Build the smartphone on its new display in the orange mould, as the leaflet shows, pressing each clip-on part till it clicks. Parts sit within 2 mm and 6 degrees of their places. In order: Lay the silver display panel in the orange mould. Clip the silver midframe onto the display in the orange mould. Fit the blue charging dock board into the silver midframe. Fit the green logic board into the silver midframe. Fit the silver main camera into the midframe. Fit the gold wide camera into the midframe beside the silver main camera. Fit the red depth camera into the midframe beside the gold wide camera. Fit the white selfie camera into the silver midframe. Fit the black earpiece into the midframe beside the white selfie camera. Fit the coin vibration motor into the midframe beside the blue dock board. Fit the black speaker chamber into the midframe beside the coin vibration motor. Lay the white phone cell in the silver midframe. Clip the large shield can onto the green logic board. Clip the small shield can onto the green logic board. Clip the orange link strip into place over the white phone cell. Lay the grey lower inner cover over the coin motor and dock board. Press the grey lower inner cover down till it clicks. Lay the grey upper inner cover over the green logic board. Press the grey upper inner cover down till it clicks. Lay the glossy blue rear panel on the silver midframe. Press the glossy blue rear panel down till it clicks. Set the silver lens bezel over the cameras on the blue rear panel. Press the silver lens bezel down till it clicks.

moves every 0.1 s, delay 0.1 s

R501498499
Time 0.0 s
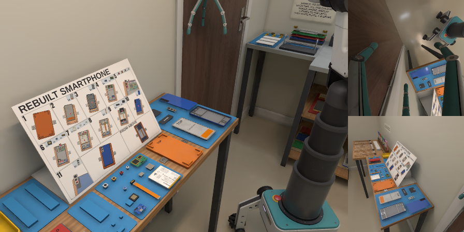C532 R538583573500600500505500400175t500404700i583548700m417548700e623530602

B500502498
B501508494
B503517489
B505526483
B506534478
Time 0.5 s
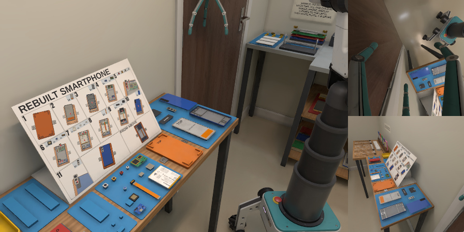C532 R540584572500600499503499400175t500404700i583548700m417548700e624530599

B507540473
B508546468
B509552464
B511557460
B512561457
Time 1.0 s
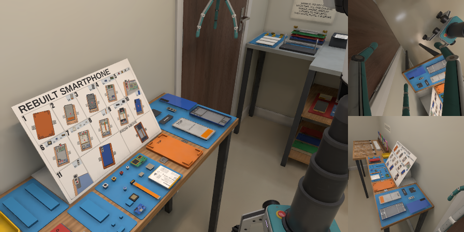C532 R550583558500600500491500400175t500404700i583548700m417548700e636530578

B513565455
B513568454
B514569453
B514569452
B514569452
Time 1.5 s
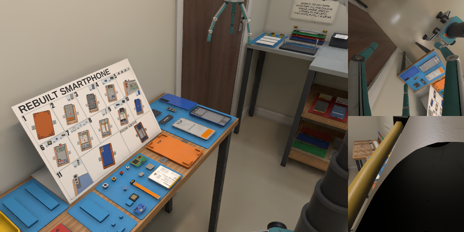C532 R562583537500600500474500403175t500404700i583548700m417548700e650530543

R501500500 B513567453
B512564455
B512561458
B511557461
B510552464
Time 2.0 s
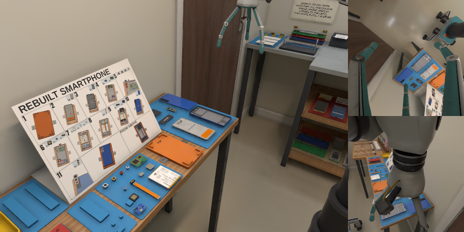C532 R570583516500600500458500409175t500404700i583548700m417548700e658530506

B508545469
B507539473
B506532478
B504524484
B502515489
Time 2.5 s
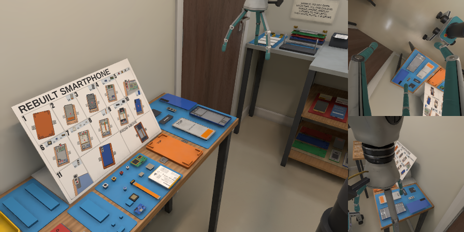C532 R573583502500600500449500414175t500404700i583548700m417548700e660530481

B501507495
hold
hold
hold
hold
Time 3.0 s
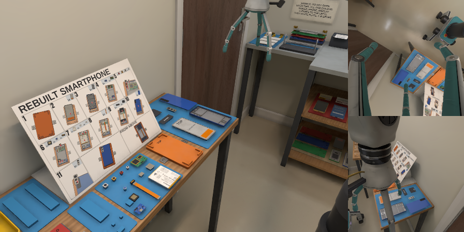C532 R574583502500600499448499415175t500404700i583548700m417548700e661530477

hold
hold
hold
hold
hold
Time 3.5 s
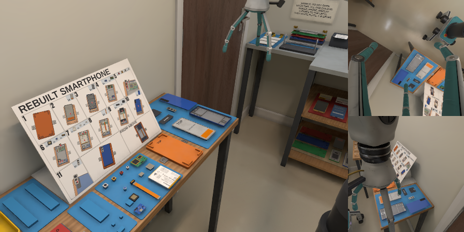C532 R573583501500600500448500415175t500404700i583548700m417548700e660530477

R490509491t500501500i499500500m501500500
R478519483500501500500t500507500i494497500m506497500
R466530475t500512500i490494500m510494500
R461535472500501500500t500511500i490494500m510494500
R459538470500501500500t500511500i491494500m509494500
R459538469501502500500t500511500i491495500m509495500
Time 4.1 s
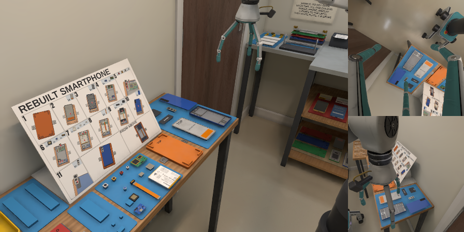C532 R563592494500600500447500415156t500416700i573542700m427542700e652535480

R458538469t500511500i491495500m509495500
R458538469t500511500i491495500m509495500
R458538469500501501500t500511500i490495500m509495500
R459538469500502501500t500511500i490494500m510495500
R459539469t500505500i494496500e462526497
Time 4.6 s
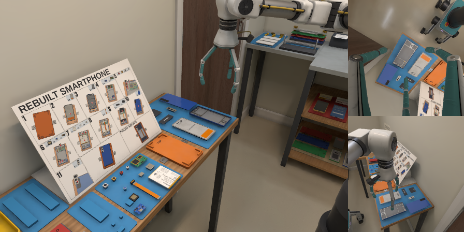C532 R544610481501600500445500416121t500434700i558534700m441534700e635547482

R458538470t500520499i475485499m526485499e461525495
R459537470500501501500t500501500i499499500m501499500
R462535472
R469529476500502501500
R476521481
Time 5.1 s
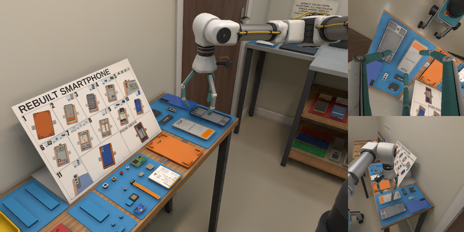C532 R526628468500600500443500418099t500443700i548527700m452528700e617560479

R487512489501501500500
hold
R499500498
hold
hold
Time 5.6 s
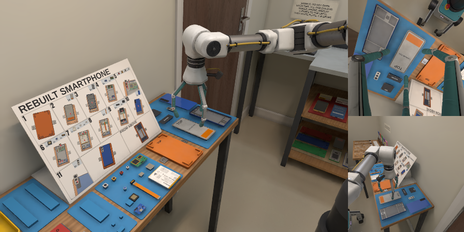C532 R519634463500600500442500418106t500441700i551529700m449530700e610564477

hold
R501498498
R501497497
hold
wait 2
R499510495
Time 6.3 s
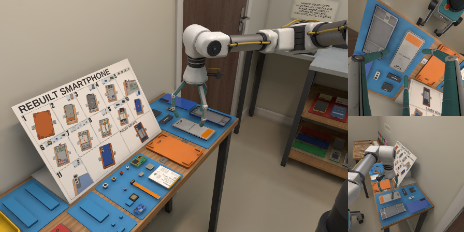C532 R520634463500600500442500418106t500441700i551529700m449530700e610564477

R497521492
R496529490
R496527491
R498520494500500501500
R499513496
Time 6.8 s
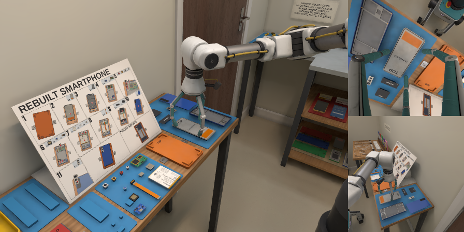C532 R518643460500600500442500418106t500441700i551529700m449530700e609568475

R500506499
hold
hold
hold
Rt500502500i498499500m502499500
Rt500508500i493496500m507496500
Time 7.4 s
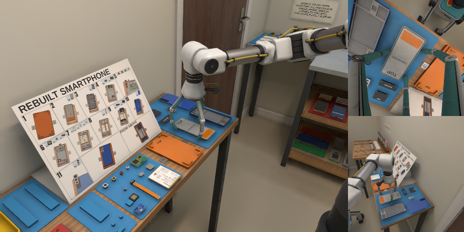C532 R518646460500600500442500418106t500441700i551529700m449530700e609570474

Rt500511500i490495500m510494500
Rt500512500i490494500m510494500
Rt500498500i490494500m510494500
Rt500504499i496497499m504497499
Rt500510499i490493499m510493499
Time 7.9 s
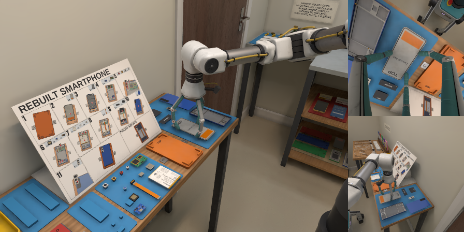C532 R518646459500600500442500418083t500448700i540524700m461524700e609569474

Rt500514499i489493498m510493498
Rt500514499i487491498m512492498
Rt500515499i487490498m512491498
Rm511490498
hold
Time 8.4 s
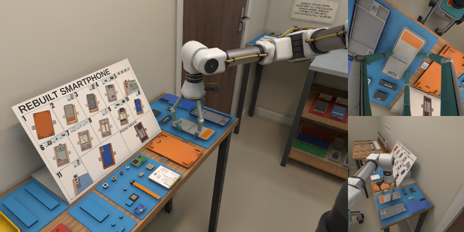C532 R518646460500600500442500418074t500450699i533524699m468524699e609569474

hold
R501498498
R500495498
R498487495
R495479490
R487479476
R479484463
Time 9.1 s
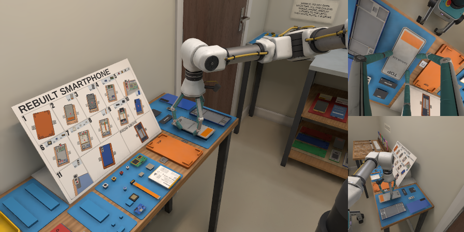C532 R517643458500600500442500418072t500450699i531524699m470523699e608569474

R473491453
R471496451
R472499452e463508484
R474502455
R478502462
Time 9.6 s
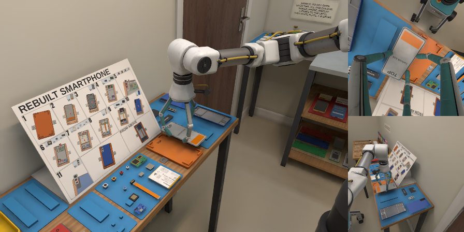C532 R506639440500600500442500418072t500450699i531524699m470523699e593572469

R484503470
R490501482
hold
hold
hold
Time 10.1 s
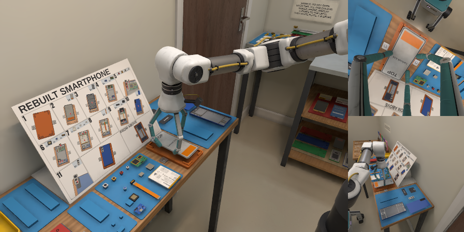C532 R499640428500600500442500418072t500450699i531523699m470523699e584574463

R501506500500499501500
R502512500
R502513500
R501509500
R500505499
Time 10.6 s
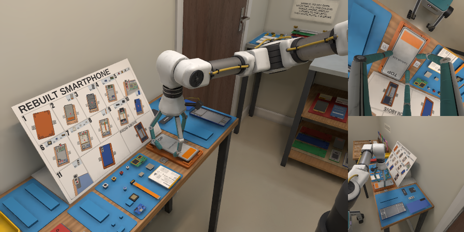C532 R500644428499600500443499418072t500450699i531523699m470523699e585576463

R500504499
R500503499
R500503499
hold
R501502499
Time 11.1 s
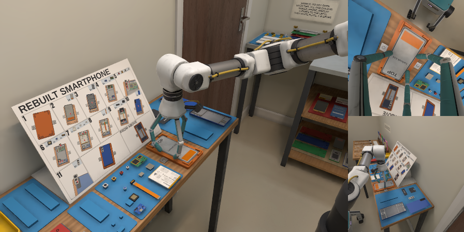C532 R500646429499600500443500418072t500450699i530523699m470523699e585577463

hold
R501502499
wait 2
Rt500510500i500494500m500494500
Rt500499500i512501501m488501501
Rt500492500i520506501m480506501
Rt500490500i522507501m478507500
Rt500490500i519507500m484507499
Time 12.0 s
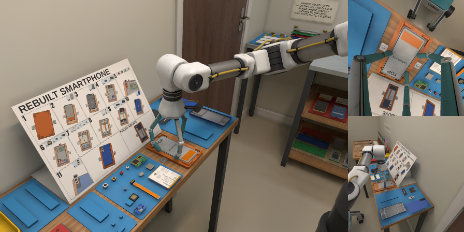C532 R499646429499600500443500418082t500448699i537524699m460524700e585577463

Ri515506500m494503499
Rt500500501i513505500m500501500
Rt500501500m503499500
R501501498i501501501m503498501
R501498499t500507500i488494501m509495501
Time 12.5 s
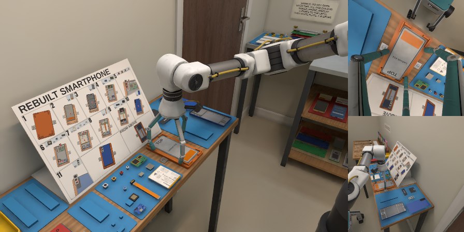C532 R500646429499600500443499418112t500440700i558532699m447531699e585577463

R503489501t500512500i481490500m514492500
R507480508t500499500i495498500m499501500
R517478522i504503500
R527483536
R535489547500500499500
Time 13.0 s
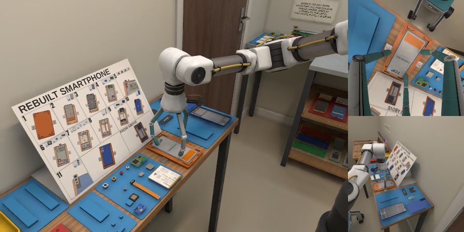C532 R502641432499600500443499418100t500443699i549528700m451528700e588574465

R537491550
R537493551
R537494550
R537497550
R537499550
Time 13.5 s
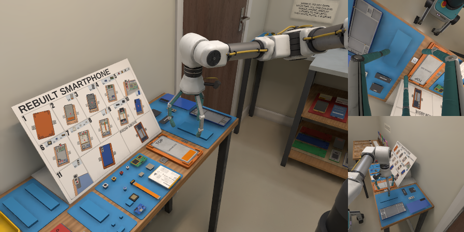C532 R518637455499600500443499418105t500441699i551529700m449530700e608568475

R536500549e540481510
R534501547e536481508
R528501539
R522501530
R513499517
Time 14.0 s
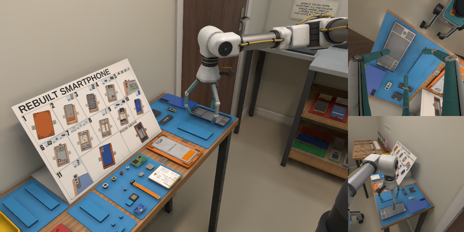C532 R533638477500600500443499418105t500441699i551529700m449530700e625560479

hold
hold
R500499498
hold
R500501498
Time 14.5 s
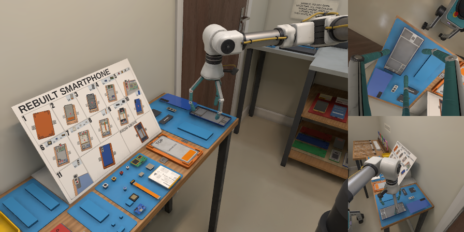C532 R536638481500600500443500418105t500441699i551529700m449530700e628558480

R500508497
R500516497
R500517497
R500513498
hold
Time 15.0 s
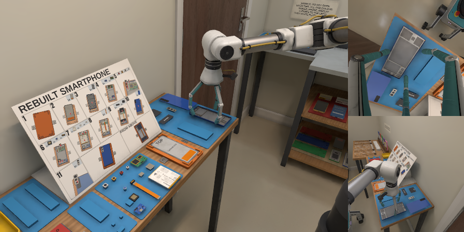C532 R536643481500600500443500418105t500441699i551529700m449530700e628560479

R501502499
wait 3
Ri498499500m502499500
Ri493496500m507496500
Ri490494500m510494500
Ri490494500m510494500
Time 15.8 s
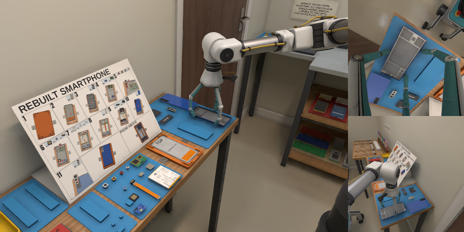C532 R536645481500600500443500418102t500441699i549528700m451528700e628561479

Ri490494500m510494500
Rt500501500i490494500m510494500
Rt500501500i490494500m510494500
R500499499500500499500t500505500i498498499m502498499
Rt500509500i494496498m506496498
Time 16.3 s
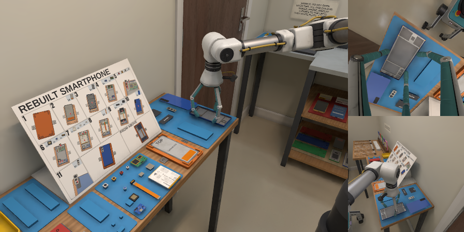C532 R536644481500600500443500418081t500440699i535521700m465521700e628561479

R501500499t500513500i491494498m509494498
Rt500511500i490493499m510493499
Rt500511499i491493498m510493498
Rt500512499i492492498m508492498
hold
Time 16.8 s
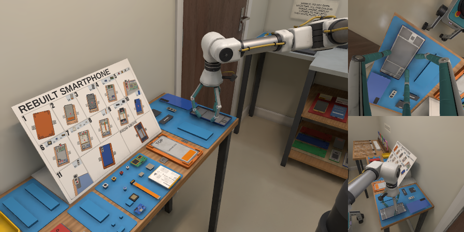C532 R536644481500600500443500418069t500445699i527520699m473520699e627561479

hold
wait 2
R500498499
R499494498
R496485494
R492477487
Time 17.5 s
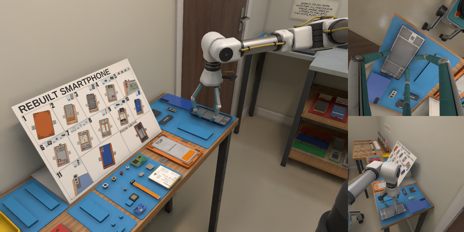C532 R536644481501600500443500418066t500445699i525520698m476520698e627561479

R481479472
R472485459
R465492450
R463494448
R463495447
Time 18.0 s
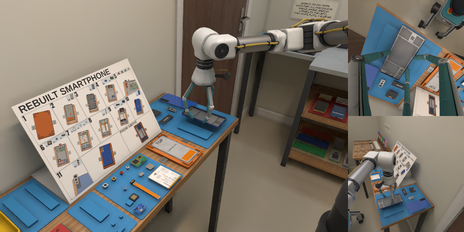C532 R526637466501600500443500418066t500445699i525520698m476520698e618563478

R463497447e457513488
R463500447e457512486
R464502448
R465503449500500501500
R467504452
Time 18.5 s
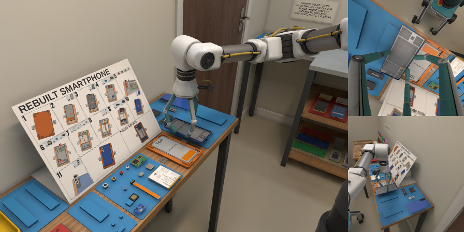C532 R509637443501600500443500418066t500445699i525520698m476520698e598570472

R472503459
R479502469
R488500481
hold
hold
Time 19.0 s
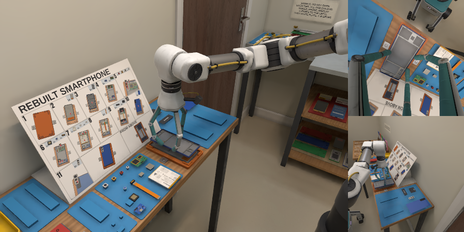C532 R499639428500600500443500418066t500445699i525520698m476520698e584574464

hold
R500499499
hold
R500503499
R500509498501501500500
R500513498
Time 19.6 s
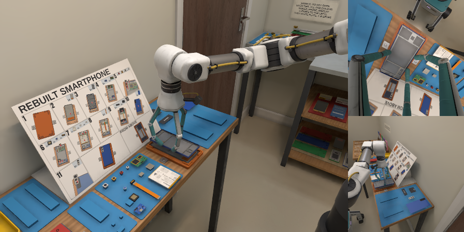C532 R499639428500600500443500418066t500445699i525520698m476520698e583574463

R500512498
R500510498
R501510498
R501511499
R501515499
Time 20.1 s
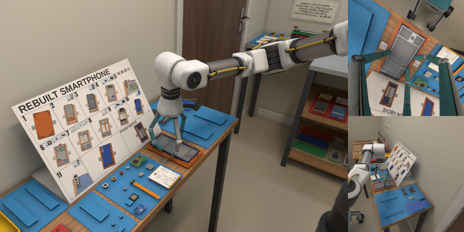C532 R499644428500600501442501418066t500445699i525520698m476520698e583576462

R501516499
R501516500
R501511500
R501503500
R501499500
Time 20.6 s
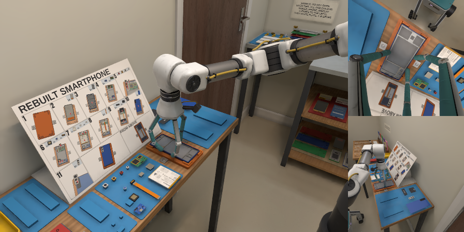C532 R499645428501600503442503419065t500444698i524519697m477519697e582576461

R502498500
hold
hold
hold
Ri498493499m502493499
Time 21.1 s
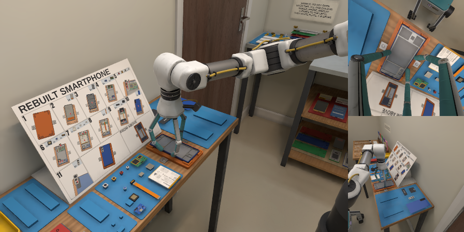C532 R499644428500600501442501418065t500445698i523520698m477520698e583576462

Rt500509501i504497501m496496501
Rt500503501i516503502m484503502
Rt500499501i524508502m476508502
Rt500498501i523508501m477508501
Ri514506500m486506500
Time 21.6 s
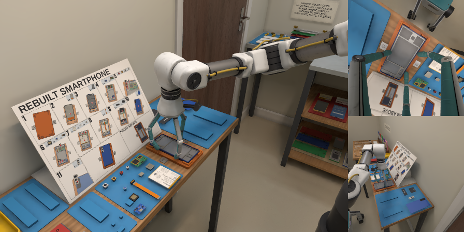C532 R499644428500600501442501418089t500446699i542525700m458525700e583576462

Rt500497500i504502499m496502499
hold
Rt500497500i498500500
R500500499
hold
hold
R501500499
Rt500497500
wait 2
R501492500
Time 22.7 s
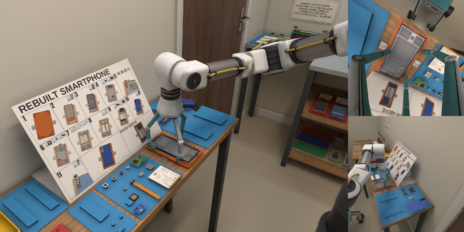C532 R499644428500600501442501418101t500443699i549529699m451529699e583576462

R502485501
R503479503t500500501
R505480504t500502500
R504486503
hold
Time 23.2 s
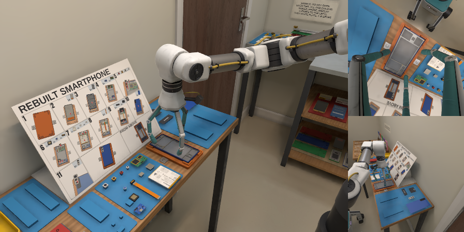C532 R500638429500600501442500418101t500443700i549529699m451529699e584574464

hold
hold
R496498488500492500500t500503500i498498500m503498500
R493497478500484500500t500508500i493495500m508495500
R490496470500478500500t500512500i490494500m511494500
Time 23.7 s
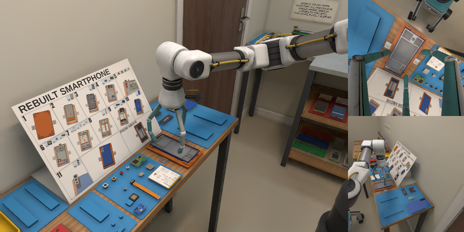C532 R499637428500600500447500415097t500445699i547528700m452528699e584573464

R490497469500477499500t500512500i490494500m511494500
R490497469500477499500t500512500i490494500m510494500
R490497469500477500500t500512500i490494500m510494500
R490497469500477500500t500512500i489494500m510494500
R490497468500477500500t500512500i489494500m510494500
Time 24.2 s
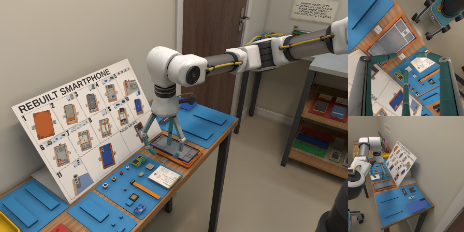C532 R495636414500600500480501402058t500465700i531518700m469518699e575572459

R490497469500477500500t500512500i489494500m510494500
R490498469500477500500t500512500i489494500m510494500
R490498469500477500500t500511500i490494500m510494500
R490499469500477500500t500505500i495497500m504498500
R490499469499477500500t500503500i496498500m504498500
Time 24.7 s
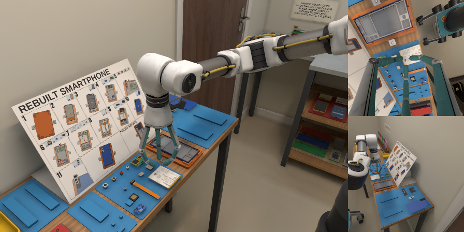C532 R490635401501600501516501401020t500485700i514508700m485509699e566571453

R491500469499477500500t500503499i496498499m503498499
R490500468500477500500t500510497i488493496m511493496
R490500469500477501500t500501500i499499500m501500500
R490501469500477500500t500496501i503502501m498501502
R490502469500477500500t500494502
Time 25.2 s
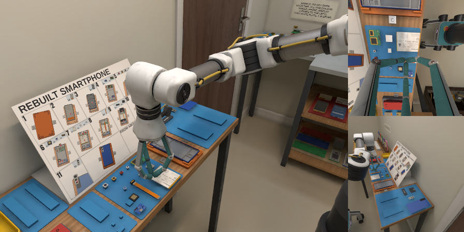C532 R486636387500600500550500413007t500490698i507504698m491505698e557569446

R490502469500477500500
R490502469500477500500
R490502471500478500500
R492502473500480500500
R495501481499487501500
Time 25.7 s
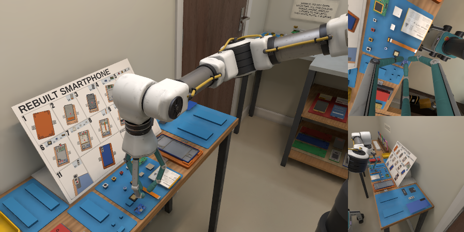C532 R482637375501600501575500434015t500486700i511507699m488507700e549567437

hold
hold
R500499500500500500500
hold
R500499499
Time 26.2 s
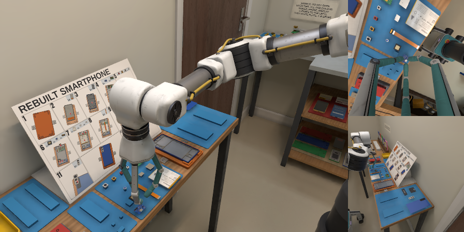C532 R480637371500600500582500443015t500486700i511507699m488507700e547567434

R500501498
R498511493500499500500
R495521489
R496522489
R497516494
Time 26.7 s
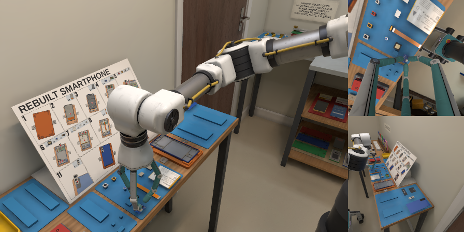C532 R479642369501600500583499444015t500486700i511507699m488507700e546568432

hold
hold
hold
R501500498
Rt500503500i498499500m503499500
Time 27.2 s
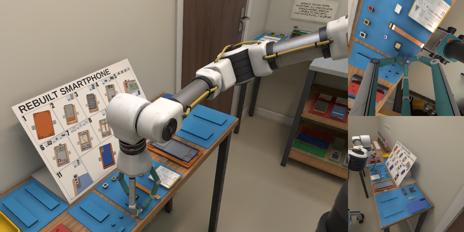C532 R478645368500600500583500444015t500486700i511507699m488507700e546570430

Rt500505500i497498500m505498500
Rt500506500i497498500m505498500
Rt500506500i497498500m504497500
Rt500499500i496498500m504497500
Ri496498500m504497500
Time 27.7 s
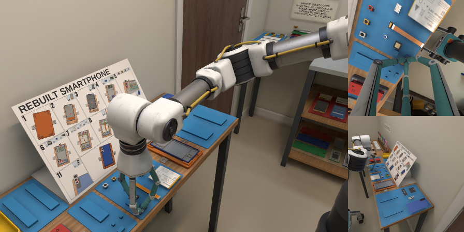C532 R479645368500600500583500444003t500493700i508505699m494504699e546570430

Rt500503499i499500499m501499499
Rt500510497i494497497m507497497
Rt500514495i487493494m513493494
R500499499t500514494i485491493m516491492
Rt500503501i498499501m502498501
Rt500502501i498499501
